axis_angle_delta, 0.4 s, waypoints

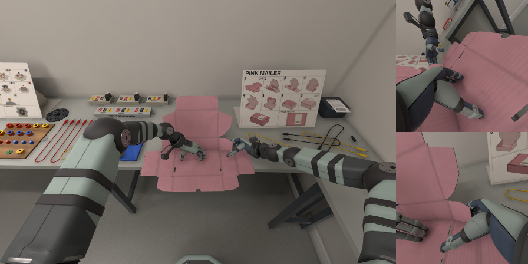R 583 -141 848, -1 88 -47, 95 -14 -28, 81, tips 13 -11 103, 18 91 104, 3 90 105, -11 90 102. L 551 26 813, 0 -3 -100, 1 100 -3, 81, tips 14 9 103, 17 -81 106, 4 -90 105, -11 -90 102. Base. Head 0 47. Camera 132 -1 1446, 68 0 -73, 0 -100 0

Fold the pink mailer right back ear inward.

right position: -3.7 3.5 1.7; rotation: 0.30 0.01 0.95 0.5; thumb: 0.0 0.0 0.0; index: 0.0 -0.2 0.1; middle: 0.0 0.0 0.0; ring: 0.0 0.0 0.0
left position: -0.1 0.1 -1.1; rotation: 0.98 0.18 -0.08 1.1; gripper: 6.7; thumb: -0.5 -0.1 0.0; index: -0.2 0.5 0.1; middle: 0.1 0.2 0.1
base: 0.0 0.0 0.0
